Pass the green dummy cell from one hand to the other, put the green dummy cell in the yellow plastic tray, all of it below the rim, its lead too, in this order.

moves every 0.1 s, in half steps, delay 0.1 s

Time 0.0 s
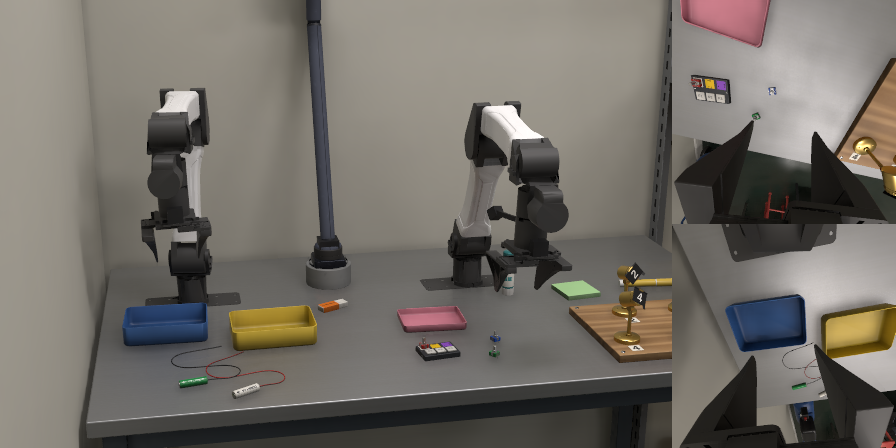C517 R419658701502600500599498515075 L578668682498600499599502517075

hold
R501504486501508502500
R501512465503520503496
R502520442505534503500
R505526421507546505500
R505528408504554507500
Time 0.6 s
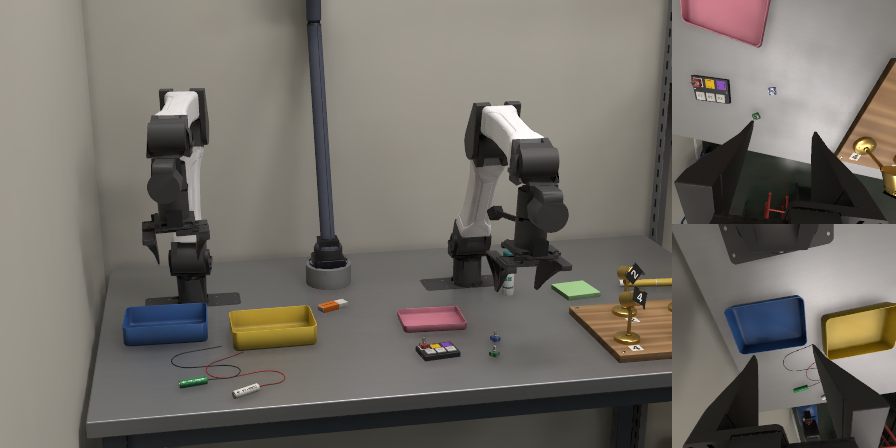C517 R419659700501600504599498511071 L578668682498600499599502517075

R506530404499560508496
R505532405498562510500
R505534405498564510500
R505536405496566511500
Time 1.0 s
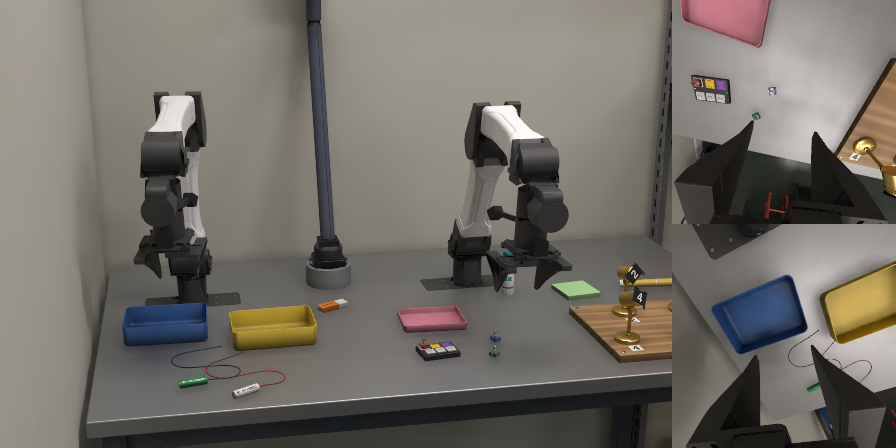C517 R420663690501600509599500489067 L578668682498600499599502517075

R505538403495566510495
R505540403494568511500
R505540403491568511500
R505540400491568511500
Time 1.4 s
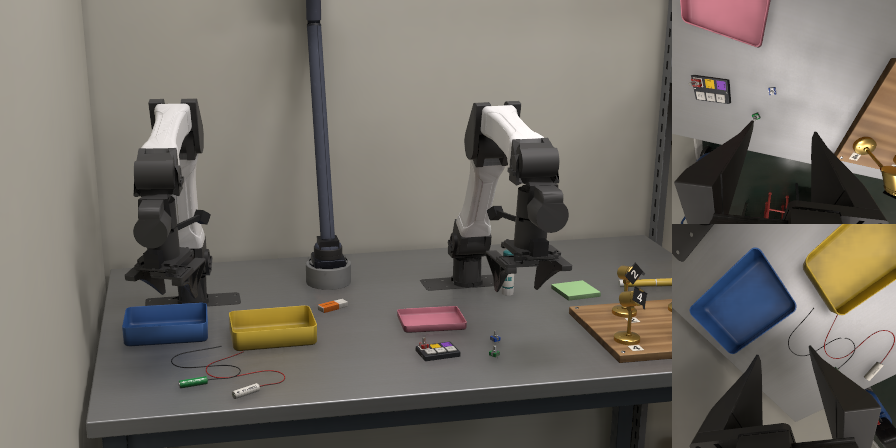C517 R422668679500599511593504463062 L578668682498600499599502517075

R509540399489566512495
R511540397488566511500
R514542397488564511500
R515542396488564511500
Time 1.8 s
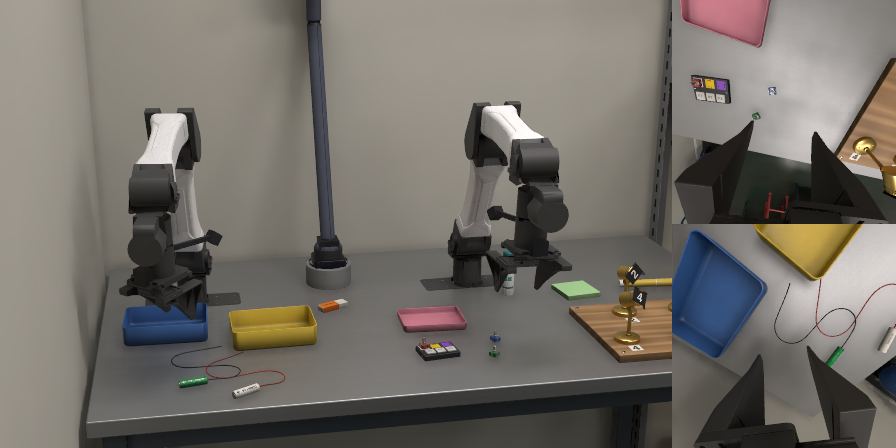C517 R424674667500600509579506439057 L578668682498600499599502517075

R517542395487564509495
R515542396487564509500
R515540399485562508500
R515538407485558508500
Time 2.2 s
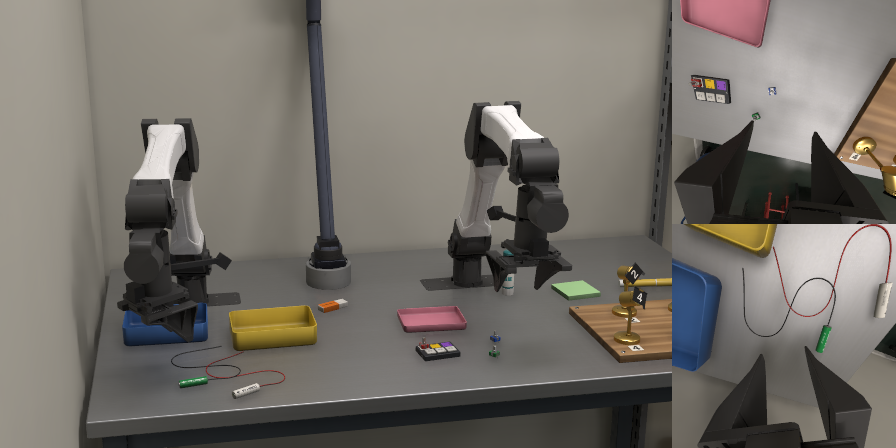C517 R426679655499600506560506420052 L578668682498600499599502517075

R514534413487552506500
R512530423490546506500
R512524431490538506497
R508520445491530505497
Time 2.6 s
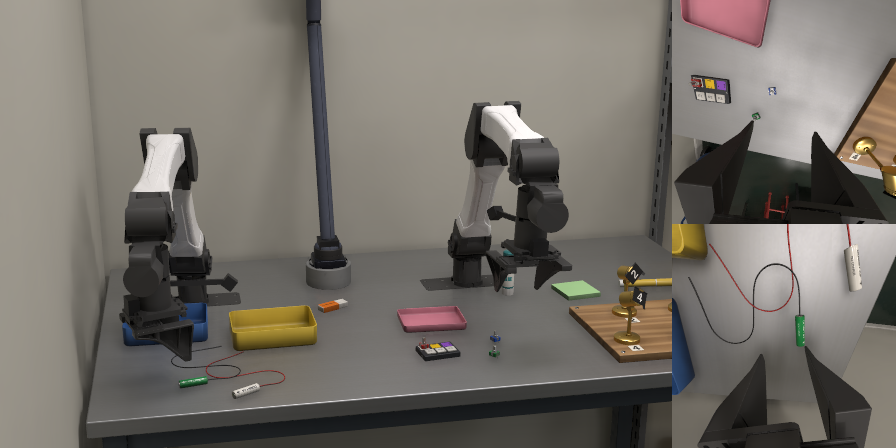C517 R428683645498600503540503408052 L578668682498600499599502517075

R505514461
hold
hold
hold
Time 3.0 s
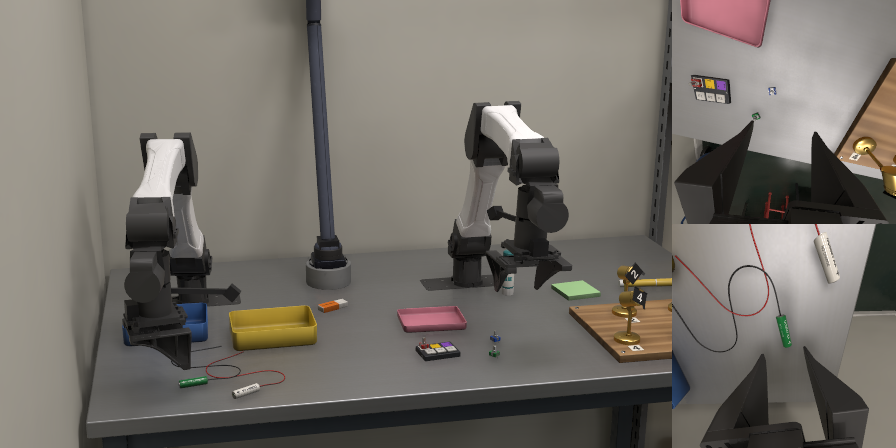C517 R429685641498600501529502404049 L578668682498600499599502517075

hold
R494532490500500503497
R490556498505496503493
R486576502507494502500
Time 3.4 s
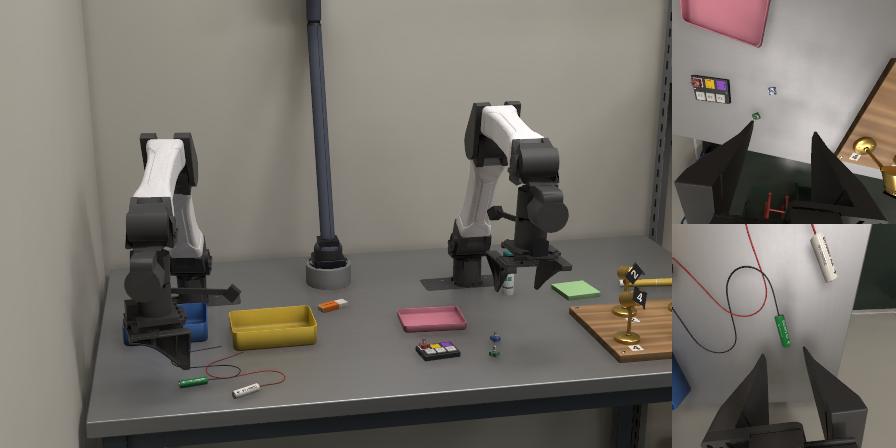C517 R429685641498600501528502404048 L578668682498600499599502517075

R484590509510494502496
R486588512
R487574506
R489552499
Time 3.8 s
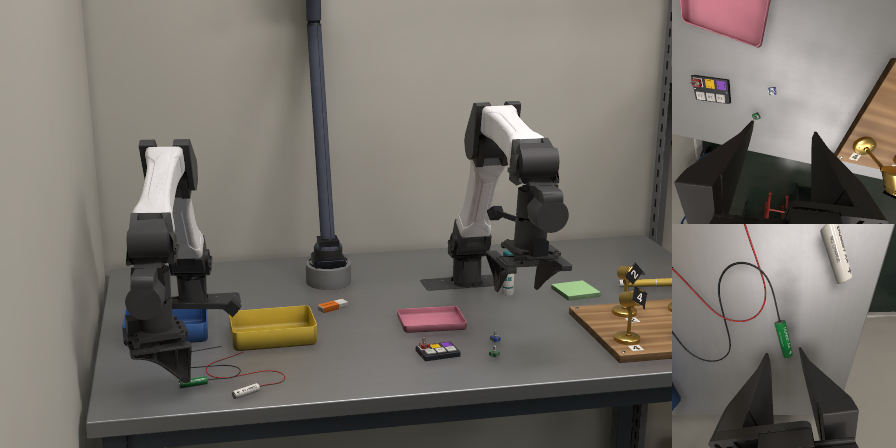C517 R428693642498600504529505405038 L578668682498600499599502517075

hold
hold
R489530496500498503462
hold
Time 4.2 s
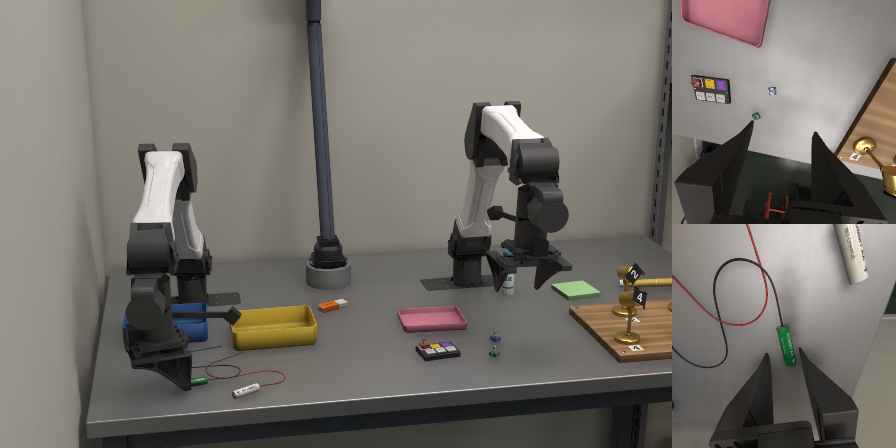C517 R428695642498600504530505405038 L578668682498600499599502517075

hold
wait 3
R492488507496494498500 L479488497490502504500
R498446507483488493500 L456474496478504508500
R499402511471478491500 L430458493465508515500
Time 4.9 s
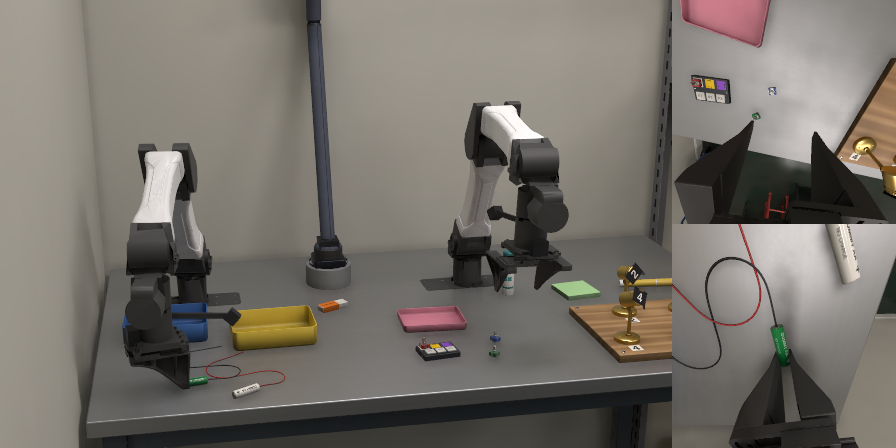C517 R428695640498600502531502405013 L578668682498600499599502517075

R502358514458472489500 L407440488453510520497
R504328510445466489500 L396422479445512522500
R505324509441464490500 L395420475442512525500
R505340514444462493500 L395424475446514526500
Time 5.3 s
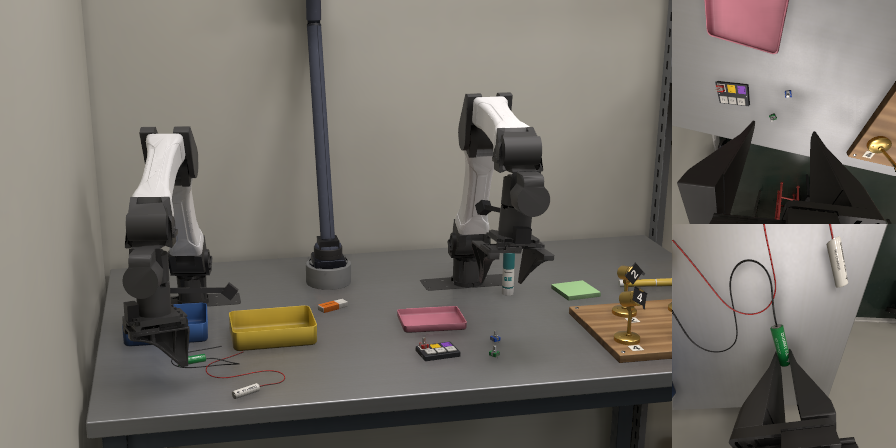C517 R428682643501599490539490408013 L569663683493599487599509511072

R506358519448462495500 L397430476448514529497
R505368517451462498500 L397432476453516531500
R505366514449462502500 L396430479454518532500
R505358514446464505500 L395424480454520532500
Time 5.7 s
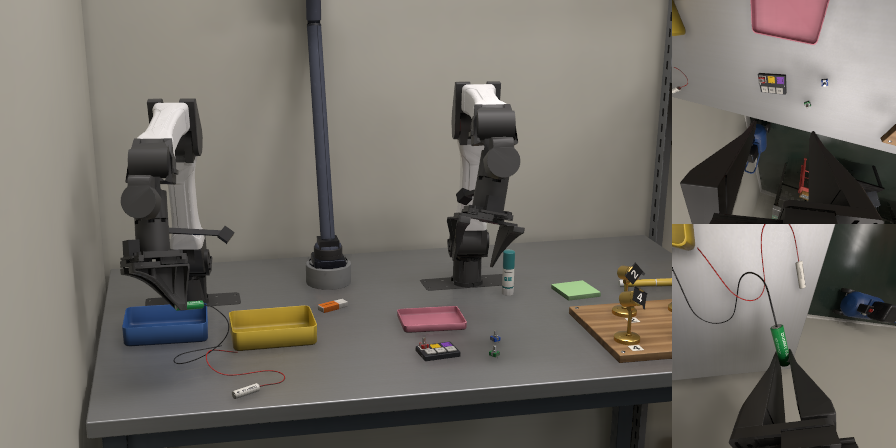C517 R428659645506593464551466421013 L555653681481592466598520499069

R505350514444464506500 L393420485455522534500
R506342513440464507500 L389418488457524535500
R509336511437464510500 L387414490458526537496
R511334512437464513500 L386410491459528538500
